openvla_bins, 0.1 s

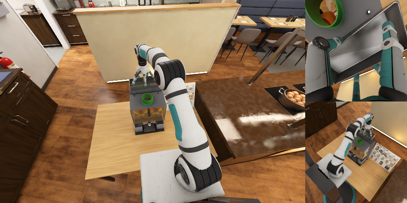R -69 -173 931, 2 64 77, -21 -75 62, 100, tips 0 -64 146, 95 -31 143, 32 45 147, -32 45 147, -97 -31 142. Base. Head -9 52. Camera 1112, 0 -62 -78

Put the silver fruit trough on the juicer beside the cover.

130 131 133 128 129 131 138 128 128 128 128 128 128 128 128 128 128 128 128 128 128 128 128 128 128 128 128
